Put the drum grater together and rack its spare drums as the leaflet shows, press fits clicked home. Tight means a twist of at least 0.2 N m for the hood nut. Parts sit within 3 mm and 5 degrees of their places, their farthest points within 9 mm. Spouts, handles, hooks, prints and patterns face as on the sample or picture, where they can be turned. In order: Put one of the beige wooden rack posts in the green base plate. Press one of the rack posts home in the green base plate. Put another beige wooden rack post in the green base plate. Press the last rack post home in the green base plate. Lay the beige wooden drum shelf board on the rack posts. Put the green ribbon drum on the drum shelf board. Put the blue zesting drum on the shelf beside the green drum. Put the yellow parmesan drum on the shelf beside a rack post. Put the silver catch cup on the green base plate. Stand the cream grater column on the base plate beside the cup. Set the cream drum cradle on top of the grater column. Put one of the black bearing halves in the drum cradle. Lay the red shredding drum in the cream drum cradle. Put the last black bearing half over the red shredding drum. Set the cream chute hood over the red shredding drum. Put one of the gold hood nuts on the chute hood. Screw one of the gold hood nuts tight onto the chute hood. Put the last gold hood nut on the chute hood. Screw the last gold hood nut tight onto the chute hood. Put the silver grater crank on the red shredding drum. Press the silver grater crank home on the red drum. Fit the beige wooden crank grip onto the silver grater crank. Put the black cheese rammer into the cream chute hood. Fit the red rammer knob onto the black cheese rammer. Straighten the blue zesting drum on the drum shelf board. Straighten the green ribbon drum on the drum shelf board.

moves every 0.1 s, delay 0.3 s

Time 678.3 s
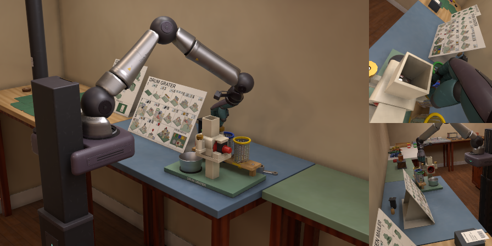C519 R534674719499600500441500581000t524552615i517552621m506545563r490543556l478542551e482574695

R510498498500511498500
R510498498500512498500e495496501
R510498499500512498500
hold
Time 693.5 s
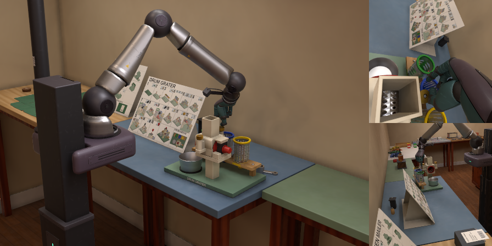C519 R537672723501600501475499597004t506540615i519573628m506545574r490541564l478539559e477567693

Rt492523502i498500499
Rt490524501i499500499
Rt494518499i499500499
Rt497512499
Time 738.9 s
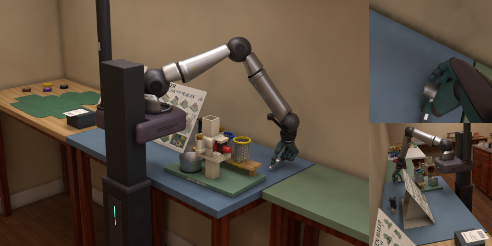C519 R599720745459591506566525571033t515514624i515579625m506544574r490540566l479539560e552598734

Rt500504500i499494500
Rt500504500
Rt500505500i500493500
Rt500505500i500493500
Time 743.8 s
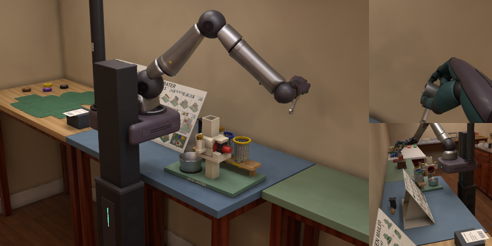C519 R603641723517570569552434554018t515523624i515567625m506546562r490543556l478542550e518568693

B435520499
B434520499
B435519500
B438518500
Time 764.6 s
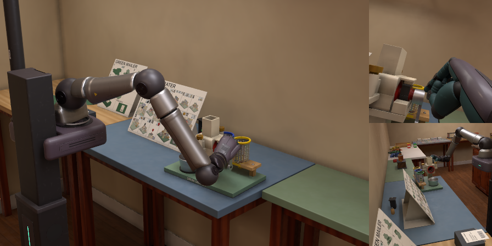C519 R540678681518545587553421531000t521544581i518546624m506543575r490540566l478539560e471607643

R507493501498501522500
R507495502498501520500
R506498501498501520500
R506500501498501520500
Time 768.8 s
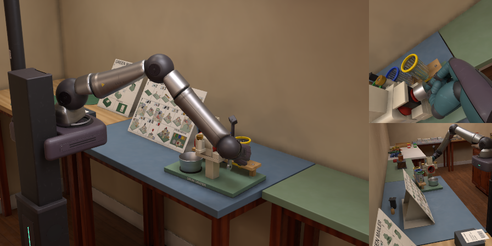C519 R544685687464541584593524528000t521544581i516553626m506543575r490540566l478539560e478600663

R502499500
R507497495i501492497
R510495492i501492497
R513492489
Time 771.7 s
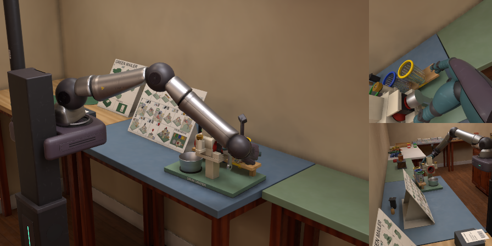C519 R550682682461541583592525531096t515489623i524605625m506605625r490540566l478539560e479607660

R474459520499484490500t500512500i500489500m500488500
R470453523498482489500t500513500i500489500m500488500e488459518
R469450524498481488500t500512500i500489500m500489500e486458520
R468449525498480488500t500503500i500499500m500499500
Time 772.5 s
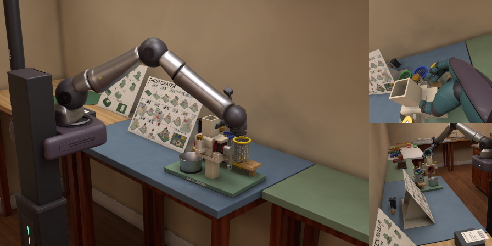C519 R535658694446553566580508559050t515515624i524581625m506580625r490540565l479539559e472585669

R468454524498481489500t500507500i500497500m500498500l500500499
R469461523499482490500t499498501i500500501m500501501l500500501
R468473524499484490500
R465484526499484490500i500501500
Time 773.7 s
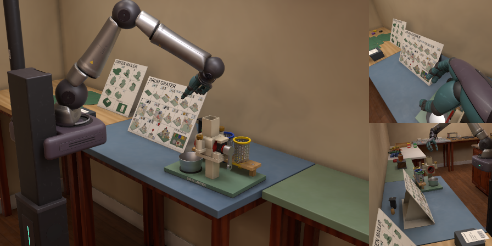C519 R498639722442578525530491595044t515517625i524576626m506576625r490540566l478539560e448557686

R486501510
R492500504500497499500
hold
hold
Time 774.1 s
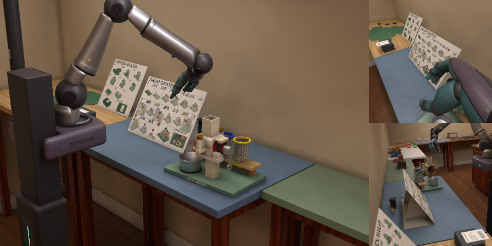C519 R489640728446582517517491598044t515517625i524576626m506576625r490540566l478539560e442553688

hold
B502501500
R499500499 B509505500
B518510500
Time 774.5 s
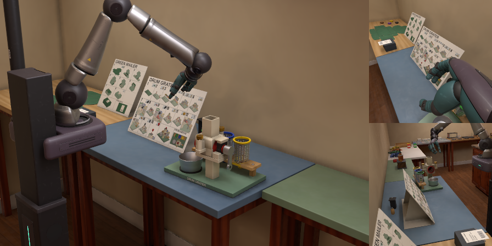C519 R488640729446582517516490598044t515517625i524576626m506576625r490540566l478539560e442553689

B528515500
B537519500
B546524500
B552527500
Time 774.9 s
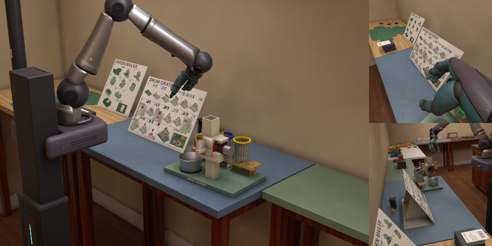C519 R490640735446582517516490598044t515517625i524576626m506576625r490540566l478539560e444553695

B556530500
B559532500
B561533500
R499499500 B561532500
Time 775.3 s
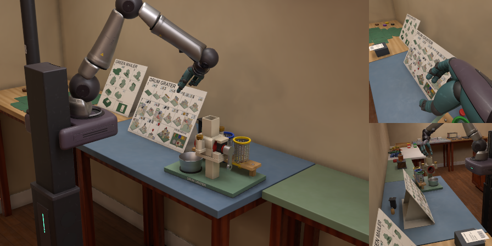C519 R498640758446582517516490598044t515517625i524576626m506576625r490540566l478539560e452553718

B560531500
B557530500
B552528500
B546525500
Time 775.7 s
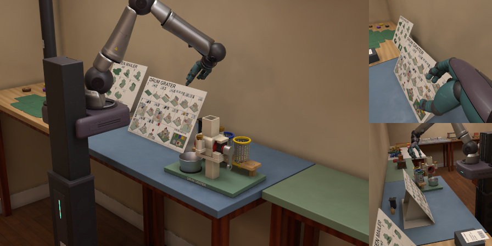C519 R507640786446582517516491598044t515517625i524576626m506576625r490540566l478539560e461553745

B539521500
B530516500
B521511500
B511506500
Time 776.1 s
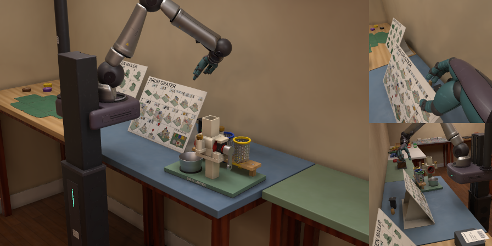C519 R514640807446582517516491598044t515517625i524576626m506576625r490540566l478539560e468553767

hold
hold
hold
hold
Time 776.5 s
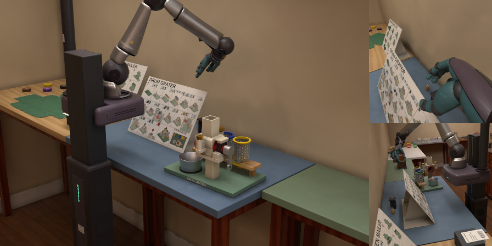C519 R516640814446582517516491598044t515517625i524576626m506576625r490540566l478539560e470553773

hold
hold
hold
hold
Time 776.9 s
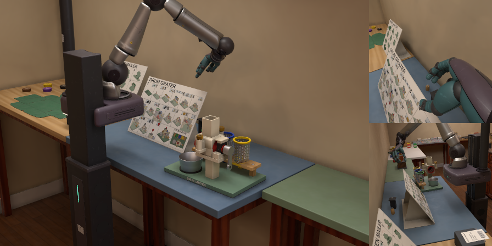C519 R516640813446582517516490598044t515517625i524576626m506576625r490540566l478539560e470553773

R498497505500499499500
R497495512500498499500
R495490525500496497500
R493486536499494496500
R491482546499493495500
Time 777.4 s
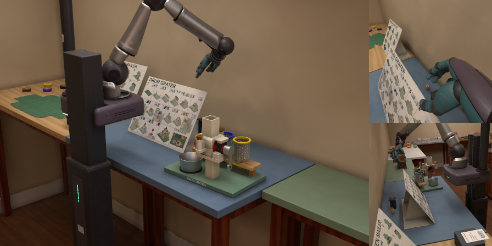C519 R516640814446582517516490598044t515517625i524576626m506576625r490540566l478539560e470553774

R490482550499492495500
R490490546500492495500
R491501540500492495500
R493520531500492495500
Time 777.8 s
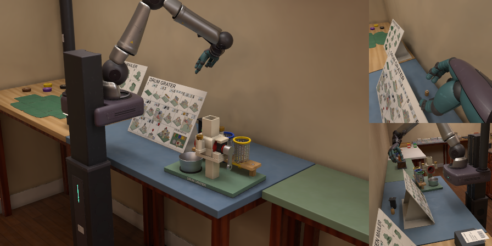C519 R515636826448585512509491599044t515517625i524576626m506576625r490540566l478539560e467552777

R495537525500492495500
R495552521499491494500
R495559520499490494500
R494563520499490493500
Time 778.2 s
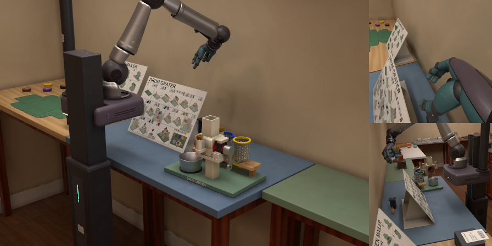C519 R512637839452588507499491600044t515517625i524576626m506576625r490540566l478539560e470554782

R495564520499490493500
R495565520500490493500e527529524
R495565520500489493500
R495565520500490493500
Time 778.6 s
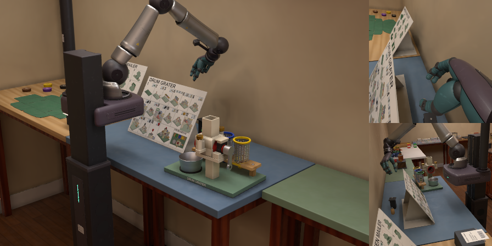C519 R511657845458591501487493599044t515517625i524576626m506576625r490540566l478539560e479561788

R494565520499490493500
R494565520499490493500
R494564519499490493500
R495560518499490493500
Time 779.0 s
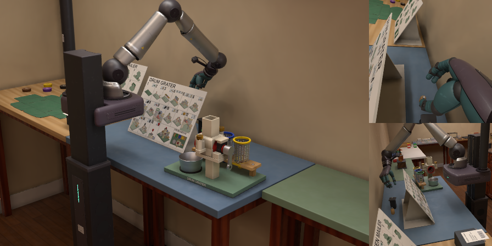C519 R510678852464593496475495597044t515517625i524576626m506576625r490540566l478539560e487572796

R496554516500491494500e513538525
R496541512500493495500
R497528508
R498514504500498498500
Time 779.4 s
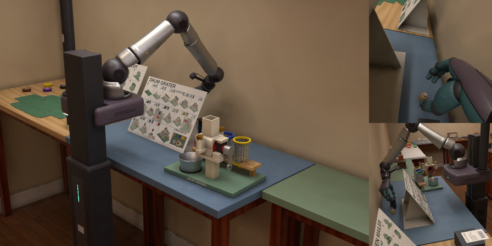C519 R509699858472596491464499593044t515517625i524576626m506576625r490540566l478539560e494585804

hold
hold
hold
hold
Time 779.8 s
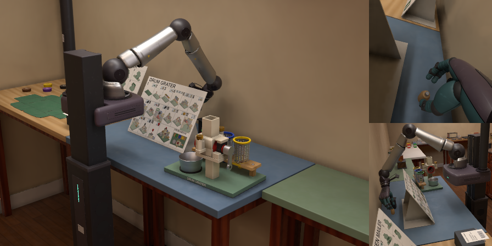C519 R509709861476596489459500591044t515517625i524576626m506576625r490540566l478539560e495590807

hold
R500500499
hold
R500500498
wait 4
R500501499
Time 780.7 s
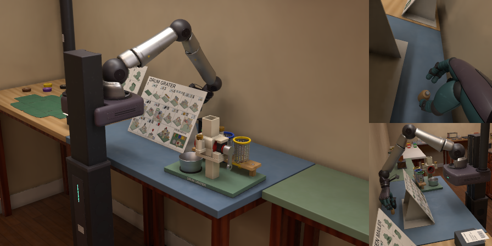C519 R509709861476596489459500591044t515517625i524576626m506576625r490540566l478539560e495591807

R501504499
R502506498
R502507498
R502506498
R501506499
R501507499
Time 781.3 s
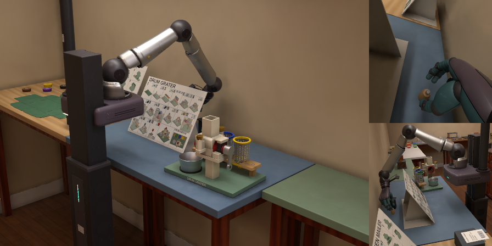C519 R509711861476596489459500591044t515517625i524576626m506576625r490540566l478539560e496592807

R500507499
R501507498
R501506498
R500507499
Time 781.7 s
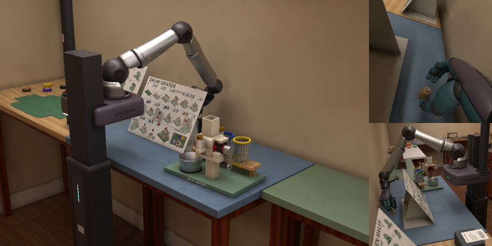C519 R510713861476596489459500591044t515517625i524576626m506576625r490540566l478539560e497594808

R500507499
R499507499
R500507499
R500507499
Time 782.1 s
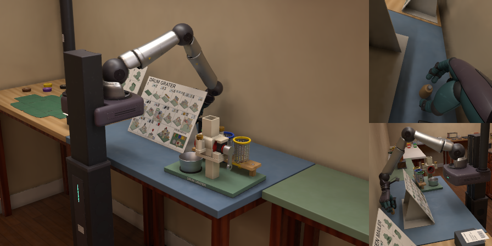C519 R510715861476596489459500591044t515517625i524576626m506576625r490540566l478539560e498596808

R500507499
R499505499
hold
hold
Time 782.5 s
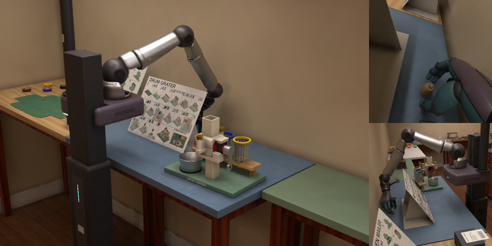C519 R510718861476596489459500591044t515517625i524576626m506576625r490540566l478539560e498598808

hold
Rt500506500i500494500m500495500
hold
Rt500506500i500494500m500495500
Rt500505500i500494500m500495500
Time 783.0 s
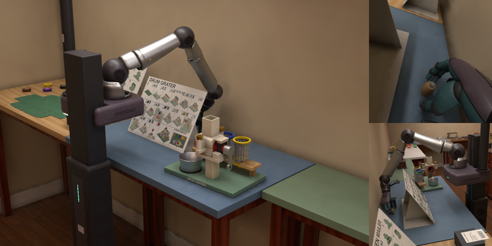C519 R510719861476596489459500591044t515517625i524576626m506576625r490540566l478539560e499599808

Rt500505500i500494500m500495500
Rt500505500i500494500m500495500
Rt500506500i500494500m500495500
Rt500506500i500494500m500495500
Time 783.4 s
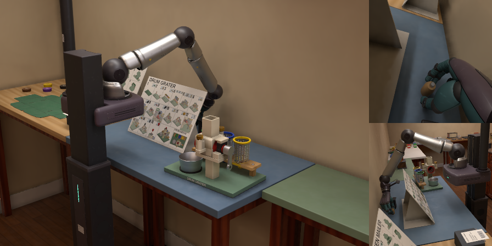C519 R510719861476596489459500591029t515525625i524568626m506569626r490540566l478539560e499599808

Rt500501500i500499500m500494500
Rt500507498i499496499m500498499l501500499
Rt501514495i499493497m500496497r500500498l501500497
Rt502518495i499492498m500495497r500500497
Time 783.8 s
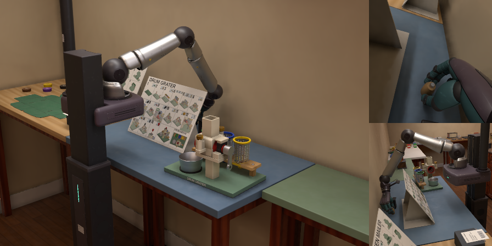C519 R510719861476596489459500591021t515528625i524563626m506564626r490540566l478539560e499598808

Rt502514496r500500497l501500497
Rr500500497l501500497
Ri498492497r500500497
Rt502514496m499493497r500500497l500500498
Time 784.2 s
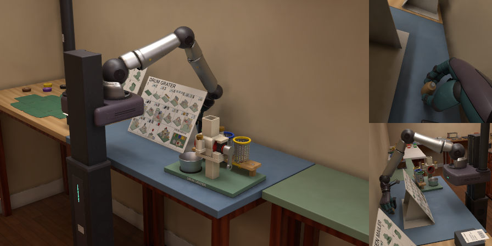C519 R510719861476596489459500591019t515530624i524563626m506564625r490540564l479539557e499599808

Rr500500497l500500498
R500495499l500500498
R500489499t502515496r500501498l500501498
R499480499
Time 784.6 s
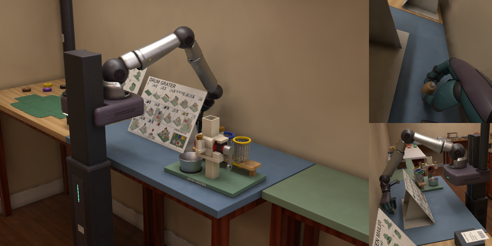C519 R510719861476596489459500591019t515530624i524563626m506564625r490540560l479539554e499599808

R499471499i499491497r500501498l500501499
R499461499t502516495r499501499l500501499
R500454499r499501499e484467495
R499448499t502517495m500493497r499501499l500501499e481464495
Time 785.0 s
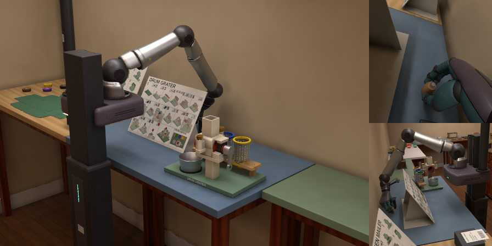C519 R510715860476596489459500591019t515530624i524563626m506564625r491541558l479540552e497595807

R499444500i498491497r500502499
R499442499500500500500m500492497
R500441498500501500500t502517495i498490497
R500442493500502500500
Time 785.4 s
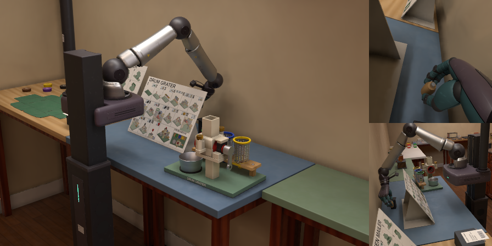C519 R510700861476597489459500591018t515530624i524562625m506564625r490542556l478541551e492583805

R501444486500504500500
R504448475500507500500
R506452464500510500500
R508455455500512500500e474468471
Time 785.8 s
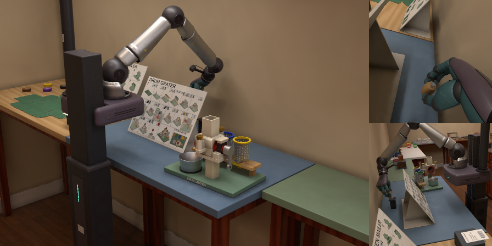C519 R510682860477597490460500592018t515530624i524562626m506564625r490543556l478542551e484571800

R508456449500514501500e472469470
R508457447500515501500
R508457446500515501500
R509457446500515500500
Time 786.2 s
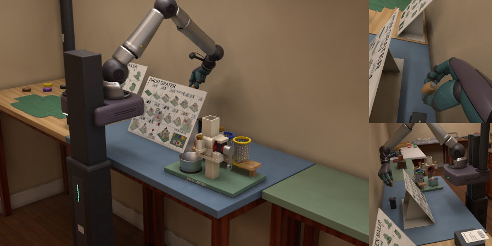C519 R512666849476597493471500596018t515530624i524562626m506564625r490543556l478542551e476560791

R509458446500515500500
R509459445500515500500
R509463444500515500500
R510470440500516500500
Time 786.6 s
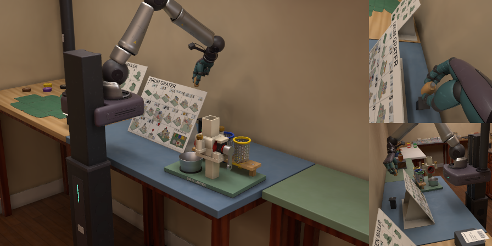C519 R515652831475597497488500599018t515530624i524562626m506564625r490543556l478542551e466552781

R510478437500516500500
R511487433500516501500
R512494430500516501500
R512498429500516501500
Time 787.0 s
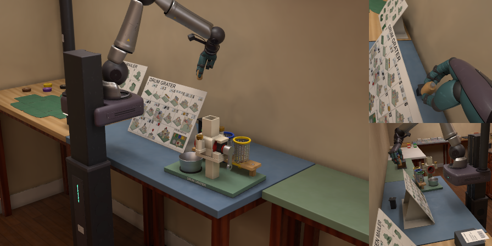C519 R518640813475597502506499600018t515530624i524562626m506564625r490543556l478542551e457547775

R512500428499516500500
R511500428499516500500
R511500428499516500500
R511499428500516500500
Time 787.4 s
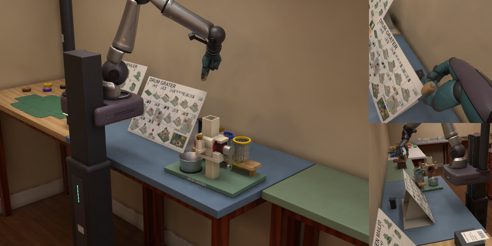C519 R522638791475596507524499597018t515530624i524562626m506564625r490543556l478542551e457547770

R512499428500516500500
R512500428500516500500
R512500429500516500500
R511500429500516500500
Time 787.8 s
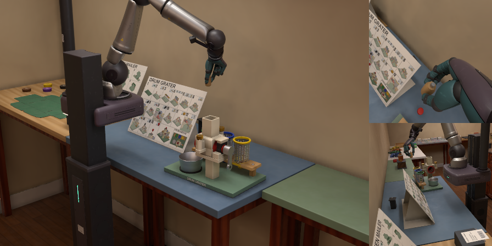C519 R526638767476597511541500591018t515530624i524562626m506564625r490543556l478542551e460548764

R511500429499516500500
R511500429499516500500e521516476
R511500429499516500500e522518474
R511500429500516500500
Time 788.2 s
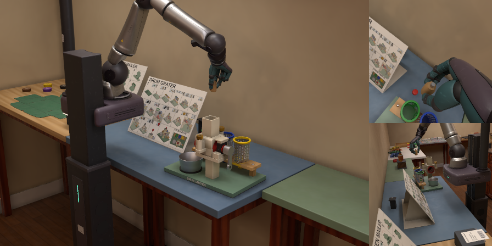C519 R531638744479596516557499582018t515530624i524562626m506564625r490543556l478542551e466552757

R511500429500516500500
R511500429500516500500
R511500429500516499500
R511499430500516499500
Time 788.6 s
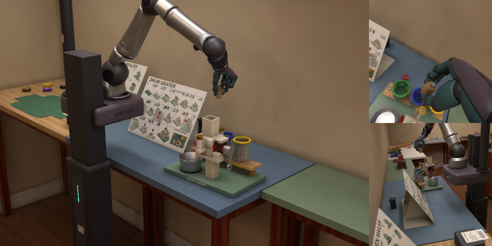C519 R535638721482596519571500570018t515530624i524562626m506564625r490543556l478542551e473558748

R511500431499516499500
R510503433499516500500
R509510440499516500500
R507522452500516500500
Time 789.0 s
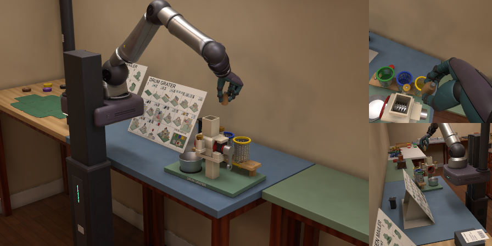C519 R539638698486596522583499556018t515530624i524562626m506564625r490543556l478542551e477567735

R505536467500516500500e508522483
R502551482500516500500e509515493
R500562493499516500500e509511498
R499568499499516499500e509511499
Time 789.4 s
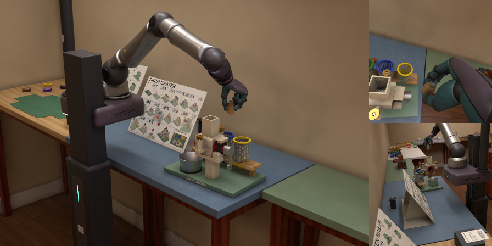C519 R542643678489596524592500540018t515530624i524562626m506564625r490543556l478542551e479576724

R498571501499516499500e510513498
R498571501500516500500
R499571501500516500500
R499571501500516500500
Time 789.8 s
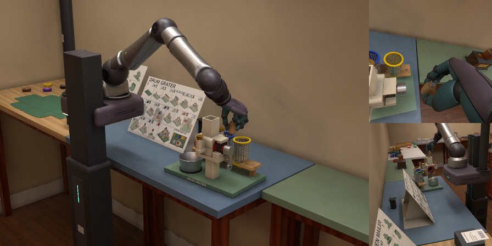C519 R543663675494596526597500523018t515530624i524562626m506564625r490543556l478542551e482580724

R498570501499516500500
R498566501499515500500
R498560501499513500500e509527491
R499550501499510500500e508526491
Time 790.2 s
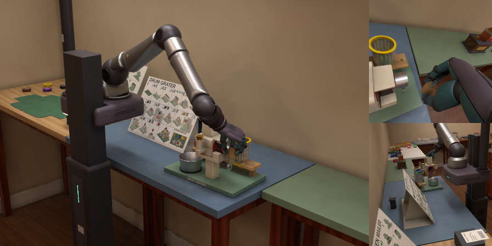C519 R543686675499596527600500505018t515530624i524562626m506564625r490543556l478542551e486587721

R499539501e506522493
R499525501500503500500e504517494
R499514500
R499506500
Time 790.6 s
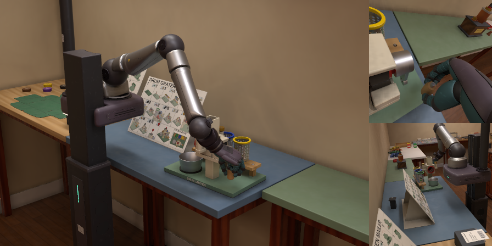C519 R543706675502596526600500491018t515530624i524562626m506564625r490543556l478542551e488596718

hold
hold
hold
hold
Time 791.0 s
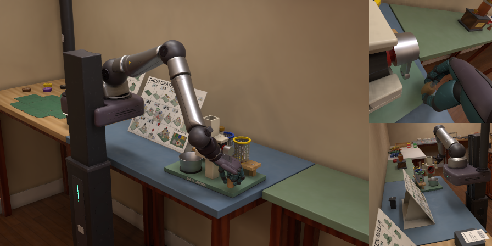C519 R543711675503596527599500489018t515530624i524562626m506564625r490543556l478542551e489598717

hold
R500499502
hold
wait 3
R499500501
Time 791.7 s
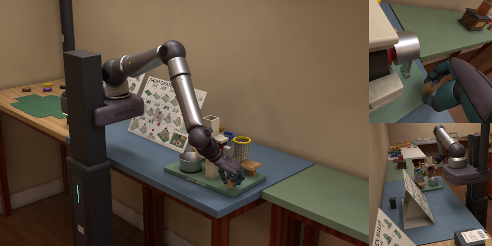C519 R543711676503596526599500489018t515530624i524562626m506564625r490543556l478542551e489598717

R500502501
R500504502
R501506502
R501506502500500499500
R501506502
